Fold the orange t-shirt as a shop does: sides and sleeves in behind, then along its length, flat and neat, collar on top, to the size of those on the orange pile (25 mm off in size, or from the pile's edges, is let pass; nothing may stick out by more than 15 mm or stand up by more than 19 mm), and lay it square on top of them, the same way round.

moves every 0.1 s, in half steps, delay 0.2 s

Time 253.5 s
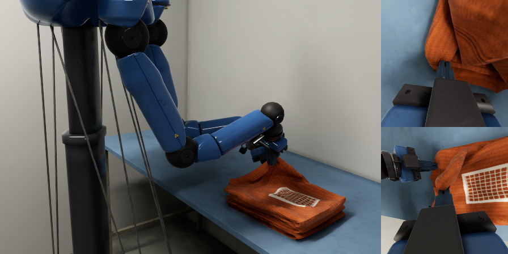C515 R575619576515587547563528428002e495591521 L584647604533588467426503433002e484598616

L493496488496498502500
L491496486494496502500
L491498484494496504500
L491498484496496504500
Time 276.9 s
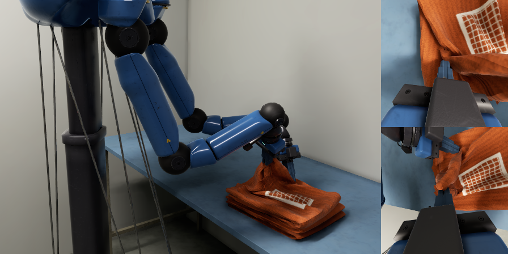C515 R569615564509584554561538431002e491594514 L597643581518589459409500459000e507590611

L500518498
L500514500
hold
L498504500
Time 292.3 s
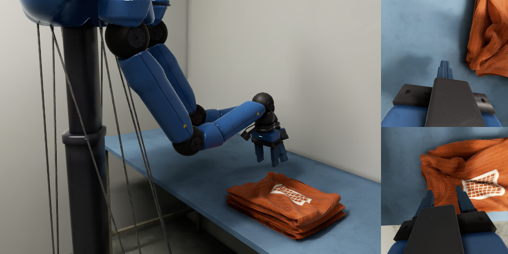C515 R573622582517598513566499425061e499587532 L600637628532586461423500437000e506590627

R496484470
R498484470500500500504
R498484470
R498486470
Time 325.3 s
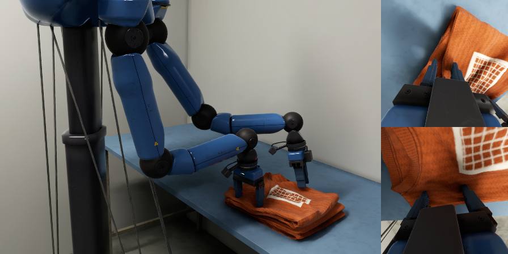C515 R554649557511599509566500425085e477598515 L605642574522597487453498412036e514584601

L498512500502498500500
L498508500
hold
hold
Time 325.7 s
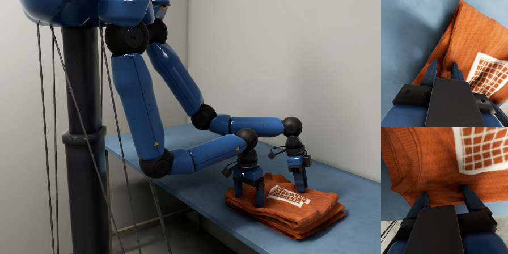C515 R554649557511599509566500425085e477598515 L604645574522597489454500411036e514585601

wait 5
L500500498500498500496
L500500498500498500491
L498500498
L498500498500500502486
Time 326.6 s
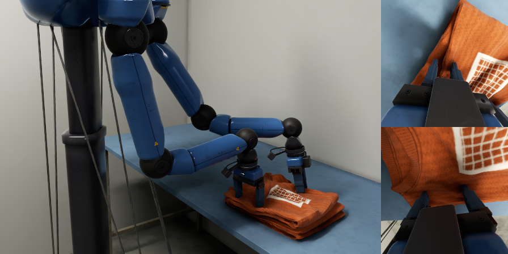C515 R554649557511599509566500425085e477598515 L604645574522597489455500411033e514585601

L498500498
L498500498500500500492
L498500498
L498500498500500500495
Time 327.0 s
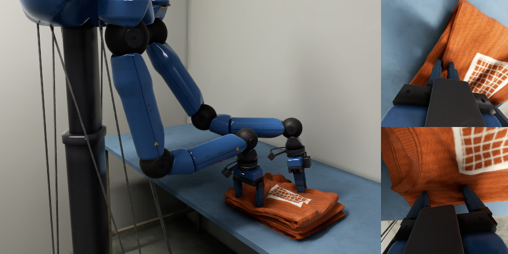C515 R554649557511599509566500425085e477598515 L604645573521597489455500411014e514585601

hold
L500500498500500500497
L500500496
L498500498
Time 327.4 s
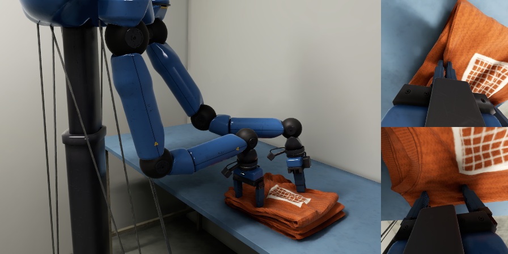C515 R554649557511599509566500425085e477598515 L604645573522597489455500411004e514585601

L498500498
L498500498
hold
hold
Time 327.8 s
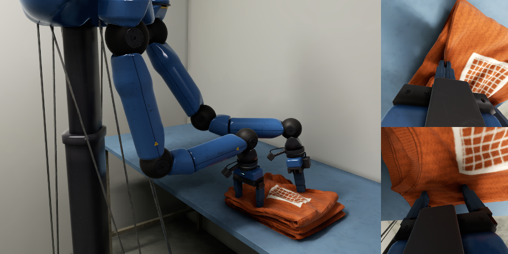C515 R554649557511599509566500425085e477598515 L603645572522597489455500411004e514585600

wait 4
L502496500
L504492502500504502500
L504492502500506500500
L504492502500506500500
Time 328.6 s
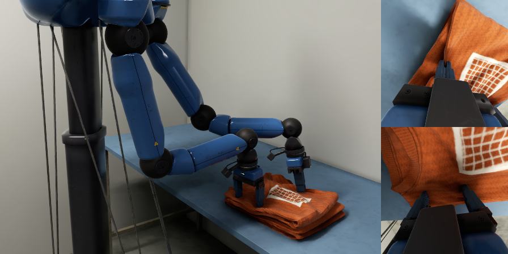C515 R554649557511599509566500425085e477598515 L604645572521597489454500411004e514584600

L504492502500506500500
L506490502
L504492502500504500500
L504492500500506500500
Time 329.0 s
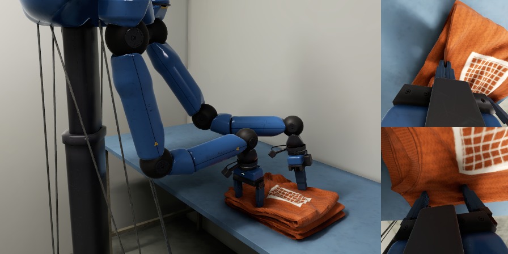C515 R554649557511599509566500425085e477598515 L605643573521597488450500413004e515584601

L504492502502506500500
L504492502502504500500
L502496500500502500500
L500498500
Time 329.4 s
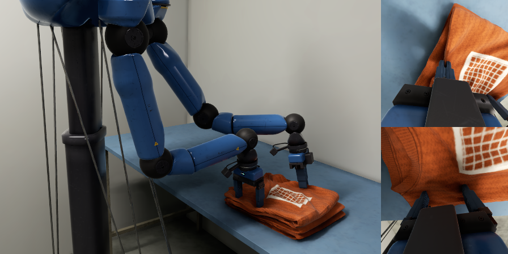C515 R554649557511599509566500425085e477598515 L606641573520597488447501415004e516583601

hold
hold
L502500500500502500500
L504500500500504500500
L508498502500506500500
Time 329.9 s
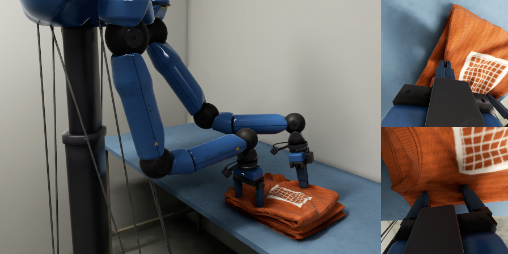C515 R554649557511599509566500425085e477598515 L606641573520597488446500416004e517583601

L510498501500506500500
L510498501500508500500
L510500501498510500500
L512500501498512500500
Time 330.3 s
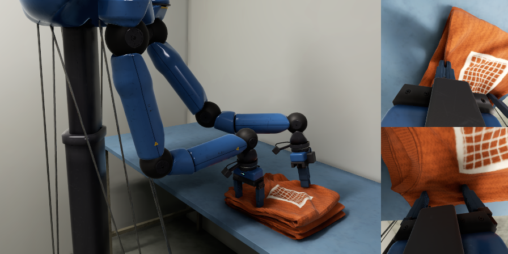C515 R554649557511599509566500425085e477598515 L608641573519597486442500419004e519581601

L514500501500512500500
L514500501500512498500
L512500499500514498500
L512500499500514500500
